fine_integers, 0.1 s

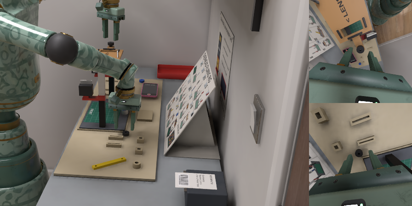R 511 -157 50, 0 0 -100, -100 7 0, 48. L 418 145 302, 0 0 -100, -81 58 0, 46. Base. Camera 656 -1549 741, -3 92 -39, 100 5 4
51069,-15680,4968,21402,-22964,-27,4844,41842,14539,30234,-14337,27934,48,4643,0,0,0

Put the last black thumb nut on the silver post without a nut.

51183,-15622,4783,21457,-22911,-29,4844,41847,14543,30223,-14339,27937,49,4643,1,11,2
